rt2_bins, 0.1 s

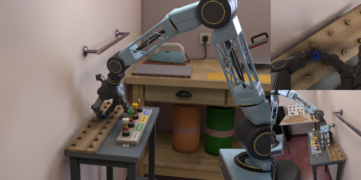R 664 -293 28, 29 -32 -90, -72 -69 2, 23, tips 0 -24 175, 30 110 169, 0 22 177, -30 111 167. Camera 495 1294 607, 2 -96 -28, -100 -2 0

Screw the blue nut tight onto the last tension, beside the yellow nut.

0 124 127 137 129 133 140 242 128 128 128 128 128 128 128 128 128 128 126 129
